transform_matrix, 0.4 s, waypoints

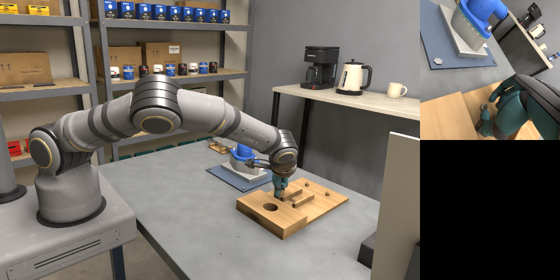R 562 -199 836, 0 0 -100, 89 46 0, 10, tips 15 23 91, 15 55 91, 6 36 62. Base. Camera -43 -661 1266, 57 75 -34, 80 -60 2
matrix: -0.460 0.888 -0.001 0.562 0.888 0.460 0.001 -0.199 0.002 -0.001 -1.000 0.836; gripper: 0.010; thumb: 0.015 0.023 0.091; index: 0.015 0.055 0.091; middle: 0.006 0.036 0.062
base: 0.000 0.000 0.000

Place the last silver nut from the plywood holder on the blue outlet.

matrix: -0.460 0.888 -0.003 0.562 0.888 0.460 -0.002 -0.200 -0.001 -0.003 -1.000 0.828; thumb: 0.015 0.023 0.090; index: 0.014 0.055 0.091; middle: 0.005 0.037 0.062
